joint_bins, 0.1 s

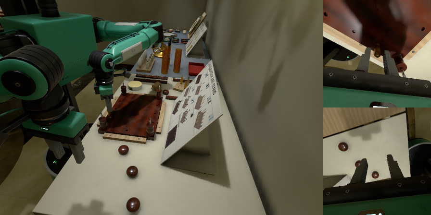R joints 101 68 -88 96 -85 101 -71, 567 -457 188, 0 0 -100, -99 -17 0, 43. L joints 96 0 -96 100 95 -83 138, 428 -140 81, 0 0 -100, 62 -79 0, 28. Torso joints 530. Base. Camera 844 -610 514, -28 76 -58, 93 37 5

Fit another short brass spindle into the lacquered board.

128 128 128 128 128 128 128 99 130 136 131 131 131 125 123 65 128 128 128 128
